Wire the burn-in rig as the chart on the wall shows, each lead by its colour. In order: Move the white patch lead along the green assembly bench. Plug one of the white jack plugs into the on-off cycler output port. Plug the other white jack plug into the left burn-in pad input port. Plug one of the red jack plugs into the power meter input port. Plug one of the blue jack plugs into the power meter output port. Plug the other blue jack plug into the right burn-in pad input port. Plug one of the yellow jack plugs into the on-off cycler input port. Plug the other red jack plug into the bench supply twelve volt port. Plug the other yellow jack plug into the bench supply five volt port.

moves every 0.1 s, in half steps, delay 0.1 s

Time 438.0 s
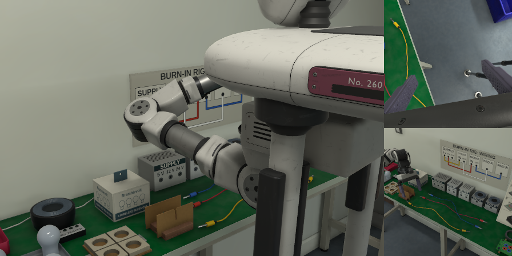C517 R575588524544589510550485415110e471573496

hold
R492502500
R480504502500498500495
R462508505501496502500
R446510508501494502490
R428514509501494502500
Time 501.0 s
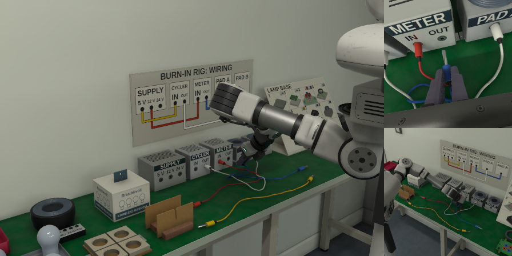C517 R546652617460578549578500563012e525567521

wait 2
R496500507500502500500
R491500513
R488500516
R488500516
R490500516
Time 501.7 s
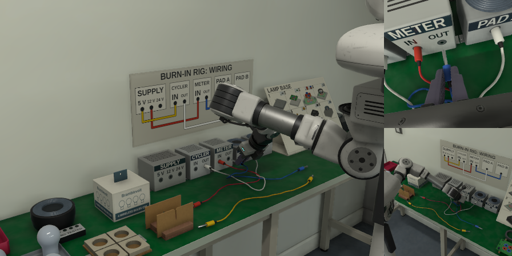C517 R544652619460578549578500563012e525567521

R490500514
R489500512
R489500512
R488500514
R487500519
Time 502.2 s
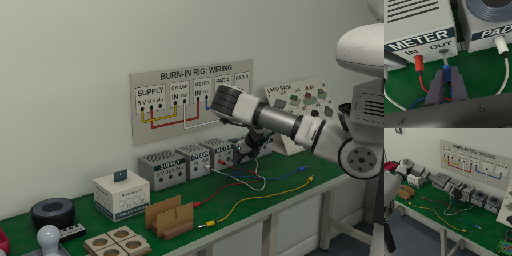C517 R541652623461578549578500563012e525568522

R485500519502500501500
R485498519
R482498524
R480498525
R477498528505502503500e505502509
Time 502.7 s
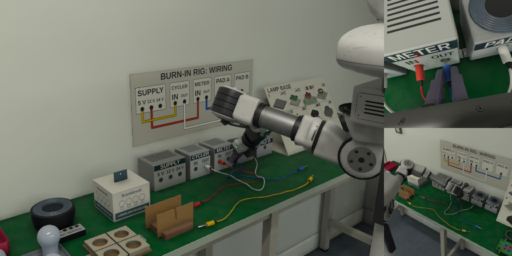C517 R538652626461578548578500563012e526570524

R477498528507502504500
R480498525
R480498525
hold
hold
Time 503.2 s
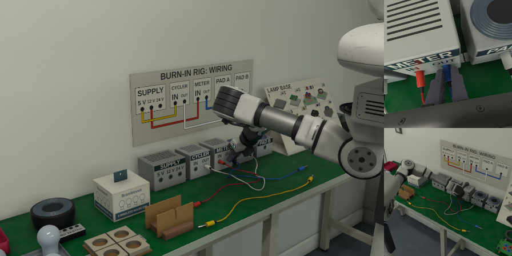C517 R537652628461578549578500562012e527570525

R486498517505500503500
R492498509
R499500502502500501500
R503500497
hold
hold
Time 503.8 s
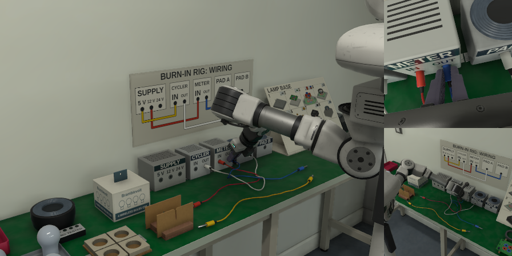C517 R537652628461578549578500562012e526570524

R502498499500500500514
R501498502
hold
hold
hold
hold
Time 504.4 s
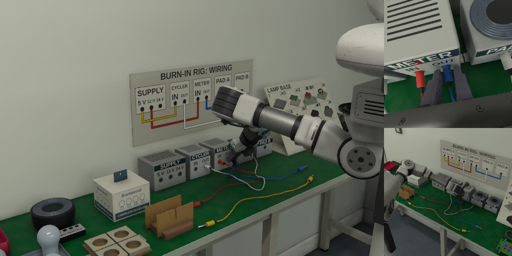C517 R537652628461578549578500562026e526570524

hold
hold
hold
R506492492500504500500
R512480486500510500500
R523468478500516500500
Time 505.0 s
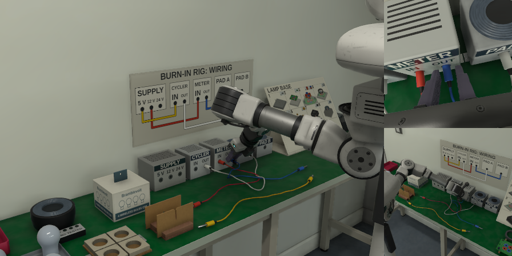C517 R538652628461578550579500562026e526569524

R530462474500522500500
R542462475500528500500
R549468475500534500500e486482462
R555476481500538500500e483502465
R556486485500540500500e485508471
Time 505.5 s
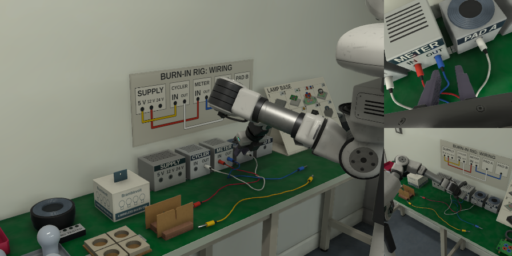C517 R546643622472577557590500544026e523563515

R560494490500542500500
R561500494500542500500
R561506496500542500500
R560512498502540499500
R558514499502540499500
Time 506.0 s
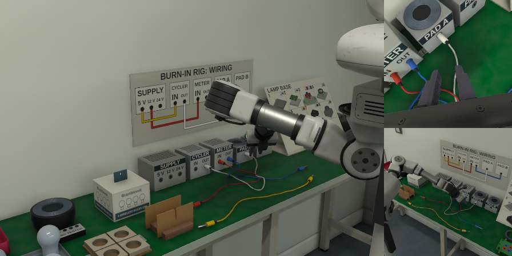C517 R561641619493577563600501510026e521563511

R561512500502542499500e505496509
R561510500500542500500e512488517
R560512498500542500500e512486517
R558514497500540500500e512490519
R558512497501540498500
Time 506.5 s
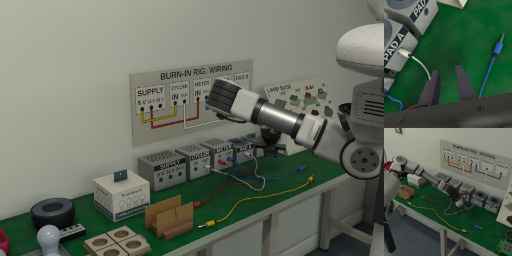C517 R578645619519577562596500471026e523562515

R560512498501540498500
R560512497502542499500
R558512497500540500500
R551512497500538500500
R545510497500532500500
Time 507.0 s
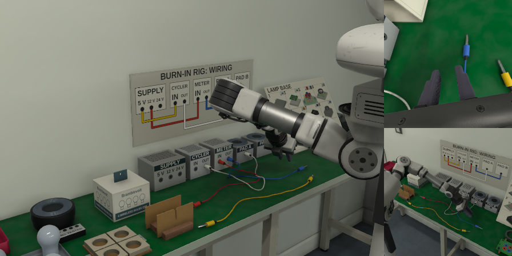C517 R592648619539576552580500440026e524568520

R536508495502526499500
R526504496502520499500
R518504499500514500500
hold
R504500499500502500500
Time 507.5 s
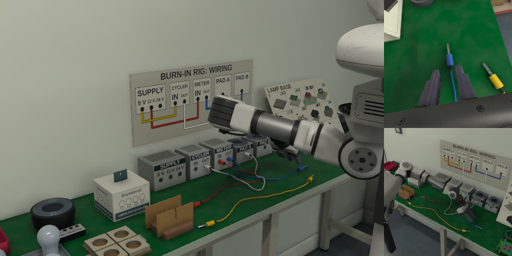C517 R600650618549575544568500426026e523576522

hold
R500500500
hold
R503504503
R509512508500502500500
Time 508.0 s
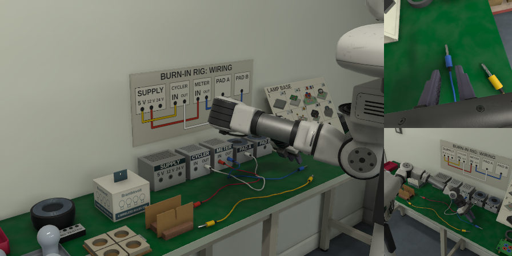C517 R600650618549575544567500426026e524576522

R517522514
R525532522500504500500
R526534523500504500500
R520534519
R514530512
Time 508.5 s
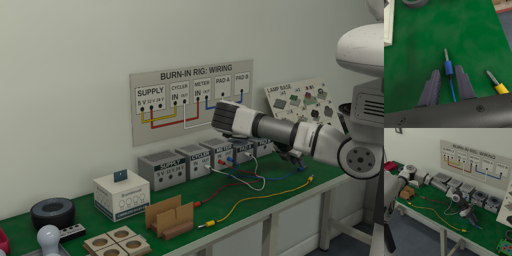C517 R605656622550575542565499424026e527582529

R511526507
R506518505
hold
hold
R500502500501502502474
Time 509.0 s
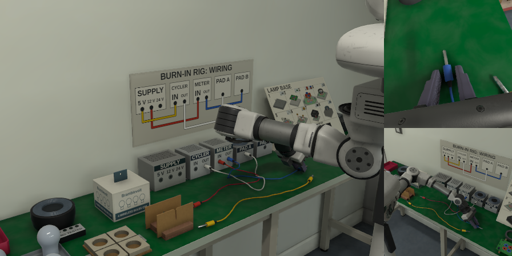C517 R607660624550575543565500424026e528584530

R498500501
R498500501500500500500
hold
hold
hold
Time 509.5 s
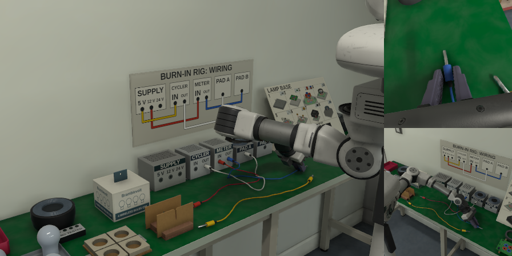C517 R607660624550575542565500424013e528584530

hold
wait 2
R499494502500496500500
R496486507500492500500
R494476514500486500500
R492472521500480500500
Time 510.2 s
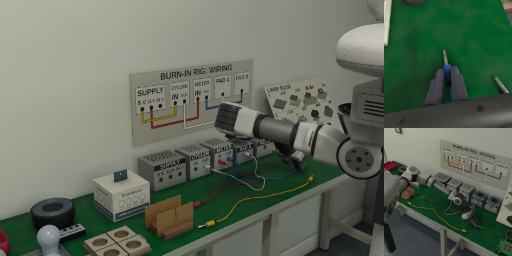C517 R606659625549575544567500426012e529582531

R489468526500474500500
R488466529500468500500
R486470529500464500500
R485476527500462500500e523460514
R485484527500462500500e509498510
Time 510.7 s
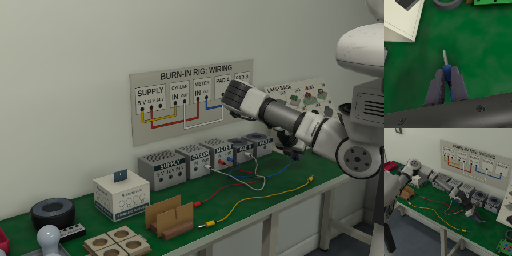C517 R602651632534576556586500449012e535566534

R483490528500460500500
R483494528500460500500
R483496526502460499500
R482496524502460499500
R482500524502460499500
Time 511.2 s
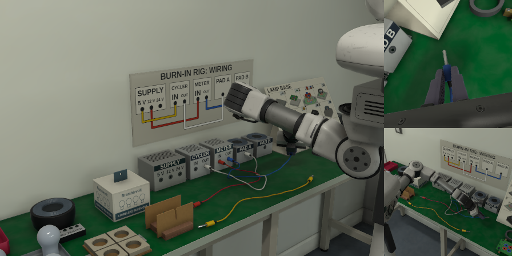C517 R599649638515575564597500477012e536569537

R484502524500460500500e520512523
R486506521500460500500
R483504520500460500500
R483506520500460500500
R483506520500462500500
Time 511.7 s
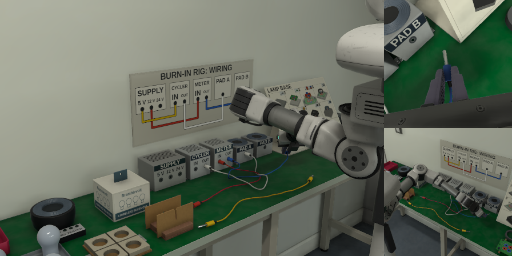C517 R594650644492575566599500511012e541574543

R485506519500462500500
R485504519500462500500e537510531
R485504519500462500500e538508530
R484504517500462500500e540508530
R486506515500466500500
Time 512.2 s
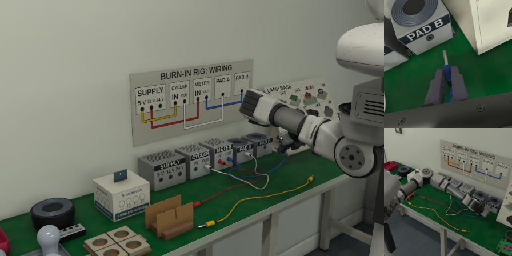C517 R590651649471575559590500543012e549577550

R490504514500472500500
R491502511500476500500
R494502508500482500500
R495502504500488500500
hold
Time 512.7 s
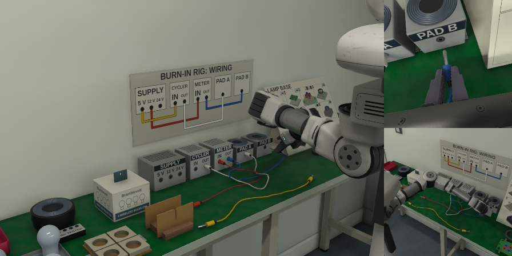C517 R588652651459575551578500562012e557580555

hold
hold
R496500507
R490500514500498500500
R488500514
R488500514
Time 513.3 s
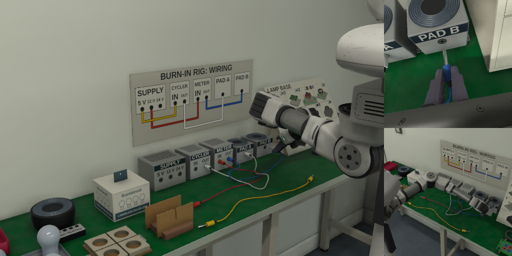C517 R587652652459576551577500563012e557580556

R490498514
R490498514
R491500513
R491500513
R488500514
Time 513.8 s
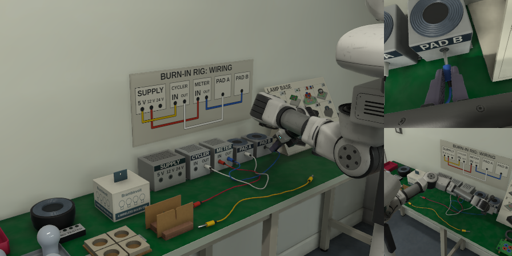C517 R584652656458576551577500563012e558581556

R486498517502500501500
R485498519
R484498522
R479498527505502503500
R477498528
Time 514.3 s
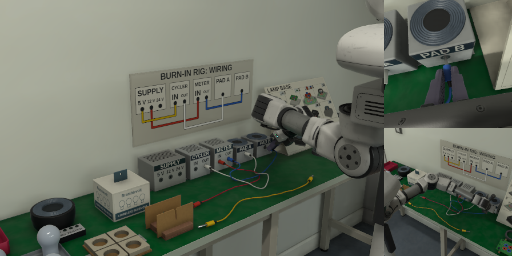C517 R581652659458576550577500564012e559583557

R476498530
R471498534507500504500
R471498536
R471498534
hold
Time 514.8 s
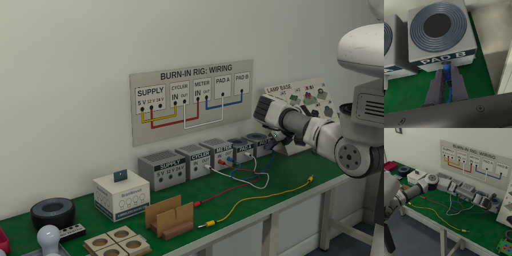C517 R580652661458576550577501564012e560583557

R478498525
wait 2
R486498517507502502500
R492498509
R497498503504502501500
R501498498
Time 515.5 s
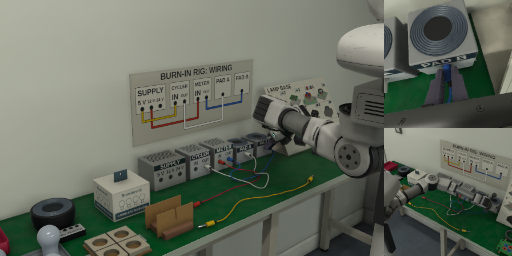C517 R579652662458576550577500564012e560583557

R503498495500500500500
hold
hold
R499498498500500500514
R500498500
hold
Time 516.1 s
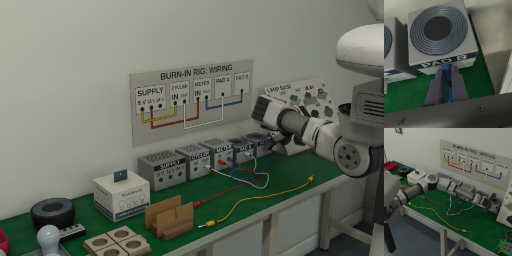C517 R579652662459575551578500563012e559583557

R500498500
hold
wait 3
R505492494500502500500
R510482486500508500500
R520470477500514500500
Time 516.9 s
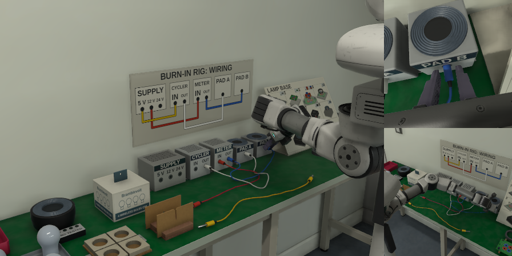C517 R579652661459575551578500563026e559583557

R526464469500520500500
R531460459498526501500
R532464448498530501500e455454463
R533472438498534499500
R531484430498538499500
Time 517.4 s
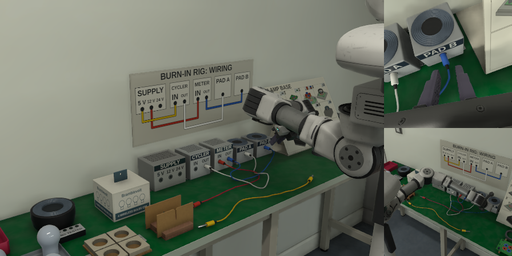C517 R587642651470575559589500545026e548572548

R526496427498540499500
R524506426498538499500
R523512424498538499500
R523514424498538499500e455490449
R520514423498540501500e459486448
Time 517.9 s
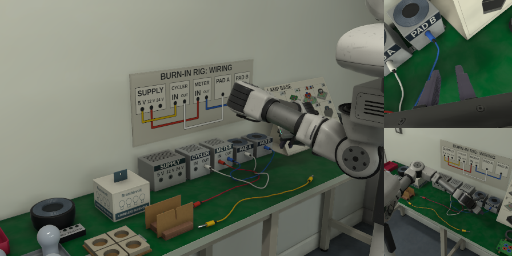C517 R594642632492577564599500513026e535569535

R520516423498540501500e463484448
R520516421498538499500e463490446
R520516421498538499500e470490450
R520516421496538501500
R520516423496538501500
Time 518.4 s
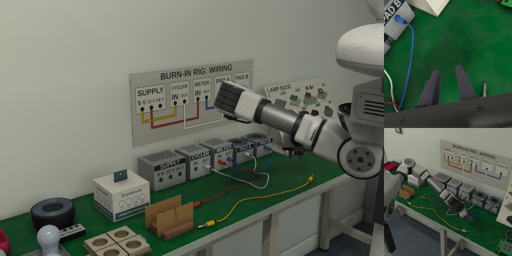C517 R599646613513577562598500479026e526565522

R519514425498536501500
R516514430498534501500
R514512442498530501500
R513510452498524501500
R509506466498516501500e490502480
